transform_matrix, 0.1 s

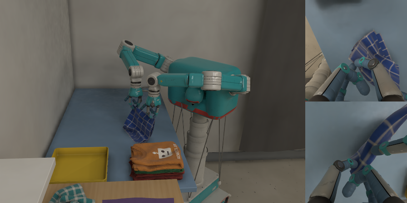R 459 -151 150, 0 1 -100, 100 -9 0, 2, tips 0 -5 121, -17 0 79, 0 11 124, -98 0 106. L 468 -3 145, 0 1 -100, 100 -9 0, 0, tips 0 5 121, -17 0 79, 0 -8 122, -98 0 106. Base. Camera 1446 894 786, -68 -63 -38, -69 72 4
right matrix: 0.090 0.996 0.005 0.459 0.996 -0.090 0.009 -0.151 0.010 0.004 -1.000 0.150; gripper: 0.002; thumb: 0.000 -0.005 0.121; index: -0.017 0.000 0.079; middle: 0.000 0.011 0.124; ring: -0.098 0.000 0.106
left matrix: 0.091 0.996 0.004 0.468 0.996 -0.091 0.007 -0.003 0.008 0.003 -1.000 0.145; gripper: 0.000; thumb: 0.000 0.005 0.121; index: -0.017 0.000 0.079; middle: 0.000 -0.008 0.122; ring: -0.098 0.000 0.106
base: 0.000 0.000 0.000

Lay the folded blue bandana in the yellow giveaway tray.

right matrix: 0.089 0.996 0.005 0.460 0.996 -0.089 0.009 -0.150 0.010 0.004 -1.000 0.152; gripper: 0.000; thumb: 0.000 0.001 0.118; index: -0.017 0.000 0.080; middle: 0.000 0.002 0.120
left matrix: 0.091 0.996 0.004 0.469 0.996 -0.091 0.007 -0.003 0.007 0.003 -1.000 0.148; thumb: 0.000 0.001 0.118; middle: 0.000 0.000 0.118
